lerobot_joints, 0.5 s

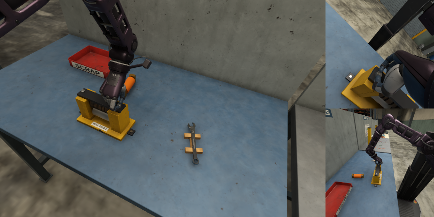R joints 16 119 -101 91 -17 64 -2, 9 -504 122, 0 -1 -100, -20 98 -1, 3, tips 15 27 90, 16 49 91, 5 37 53, -8 34 48, -18 34 43. Torso joints 741. Base. Camera -326 -208 573, 34 -60 -72, -84 -54 5
{"j1.pos": 16.2, "j2.pos": 119.1, "j3.pos": -101.1, "j4.pos": 91.0, "j5.pos": -17.0, "j6.pos": 64.0, "j7.pos": -2.3, "grip.pos": 4, "thumb_x.pos": 14.5, "thumb_y.pos": 27.3, "thumb_z.pos": 89.9, "index_x.pos": 15.6, "index_y.pos": 48.9, "index_z.pos": 91.1, "middle_x.pos": 5.2, "middle_y.pos": 37.3, "middle_z.pos": 53.2, "ring_x.pos": -8.0, "ring_y.pos": 34.1, "ring_z.pos": 48.3, "little_x.pos": -17.9, "little_y.pos": 33.7, "little_z.pos": 43.4, "t1.pos": 740.6, "forward.pos": 0.0, "left.pos": 0.0, "turn_left.pos": 0.0}

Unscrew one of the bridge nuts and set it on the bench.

{"j1.pos": 2.3, "j2.pos": 123.9, "j3.pos": -84.1, "j4.pos": 113.2, "j5.pos": -65.4, "j6.pos": 47.6, "j7.pos": -10.8, "grip.pos": 0, "thumb_x.pos": 15.2, "thumb_y.pos": 34.0, "thumb_z.pos": 86.9, "index_x.pos": 16.6, "index_y.pos": 42.9, "index_z.pos": 89.1, "middle_x.pos": 5.2, "middle_y.pos": 37.3, "middle_z.pos": 53.2, "ring_x.pos": -9.0, "ring_y.pos": 35.5, "ring_z.pos": 47.1, "little_x.pos": -18.0, "little_y.pos": 35.1, "little_z.pos": 43.2, "t1.pos": 740.4, "forward.pos": -0.1, "left.pos": 0.0, "turn_left.pos": 0.0}
